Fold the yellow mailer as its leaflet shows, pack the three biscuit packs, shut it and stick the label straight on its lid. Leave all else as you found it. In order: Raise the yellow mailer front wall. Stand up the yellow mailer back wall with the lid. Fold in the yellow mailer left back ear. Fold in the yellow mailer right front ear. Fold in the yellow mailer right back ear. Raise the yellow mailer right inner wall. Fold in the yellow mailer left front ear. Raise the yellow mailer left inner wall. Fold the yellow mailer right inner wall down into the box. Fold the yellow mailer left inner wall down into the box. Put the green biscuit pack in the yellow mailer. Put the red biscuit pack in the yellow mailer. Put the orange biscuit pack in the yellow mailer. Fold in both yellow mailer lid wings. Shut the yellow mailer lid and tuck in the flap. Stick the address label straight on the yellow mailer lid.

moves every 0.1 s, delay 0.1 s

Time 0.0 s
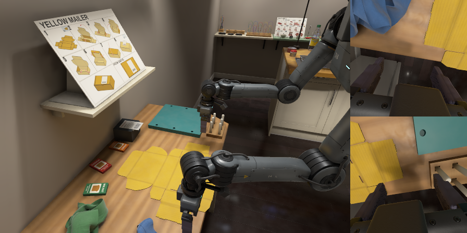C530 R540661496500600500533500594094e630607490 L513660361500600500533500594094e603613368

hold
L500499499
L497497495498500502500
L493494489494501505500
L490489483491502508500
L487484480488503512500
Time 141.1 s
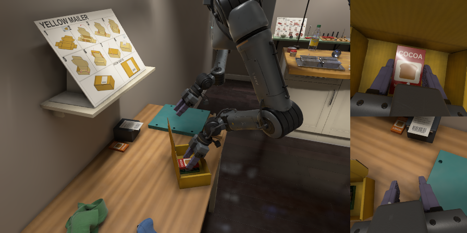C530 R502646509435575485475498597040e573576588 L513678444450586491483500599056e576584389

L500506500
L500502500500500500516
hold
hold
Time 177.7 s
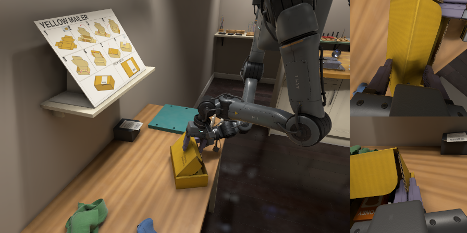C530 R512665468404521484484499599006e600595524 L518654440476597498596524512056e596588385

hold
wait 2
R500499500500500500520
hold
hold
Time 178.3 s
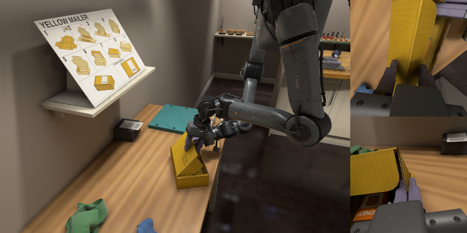C530 R512665468404521484483499599006e600595524 L518654440476597497596525512043e596588385

hold
hold
hold
hold
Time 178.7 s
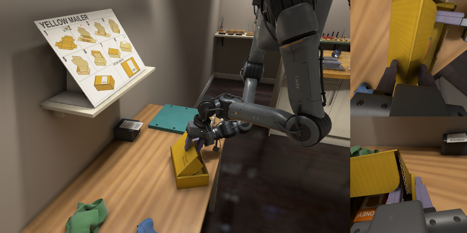C530 R512664468404521484483499599026e600595524 L518654440476597497596525512043e596588385

hold
R508499502
R521496504
R531494506500500500505
R534493506
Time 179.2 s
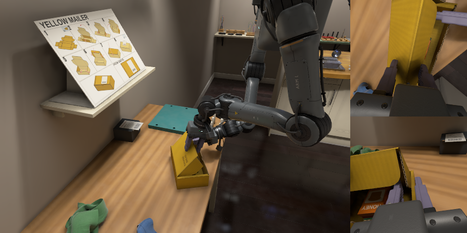C530 R518663469404521484483499599026e603595527 L518654440476597497596524512043e596588385

R527494505
hold
R501499500
R499500500
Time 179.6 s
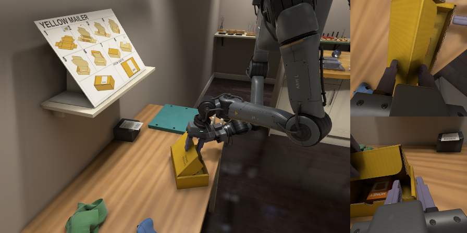C530 R527661471404521484483499599031e609595533 L518654440476597497596524512043e596588385

hold
hold
hold
L502504501499500504500
L504508502498499510500e493496487
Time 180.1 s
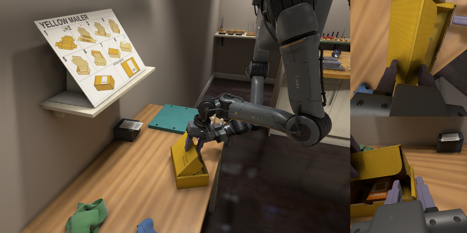C530 R527661471404521484483499599031e609595532 L518655440474596497596527512043e595588383

L506512501498499514500e496496489
L508514501498500516500
L508515500498500518500
L507515500498500518500
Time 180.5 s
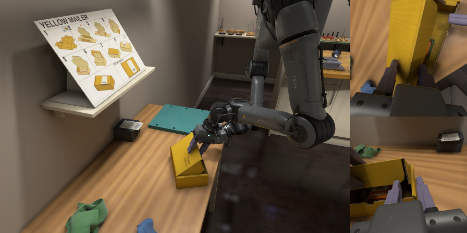C530 R527661471404521484483499599031e609595532 L521660441451587494586549512043e595586380

L506514500497500516500
L504511500498500511503
L505507501500500498500
L506504501502500485507
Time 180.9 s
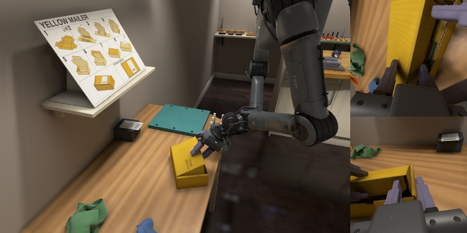C530 R527661471404521484483499599031e609595532 L524665441440579492579561511043e597586382

L506503502503500481500
L506504502502500482514
L506505502502500484500
L507506502502500485505
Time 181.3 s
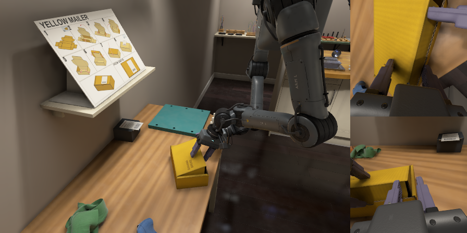C530 R527661471404521484483499599031e609595532 L526666442463593495592538513057e596586381

L508509501502501487500
L506511501501501491500
L505511500
L503511500
